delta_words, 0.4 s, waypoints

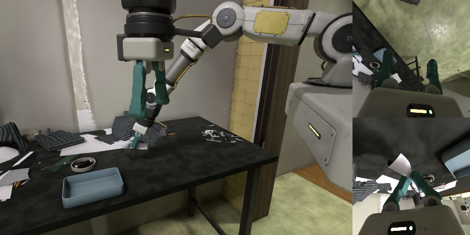R -146 322 691, -40 91 5, -9 1 -100, 2. L -36 75 307, 0 100 0, -31 0 -95, 72. Camera 405, 1 30 95, 100 -2 0

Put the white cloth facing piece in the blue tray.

R left 64 down 4 near 145 tipaway 1 ccw 28 tipleft 2 close 2 L right 0 tipaway 0
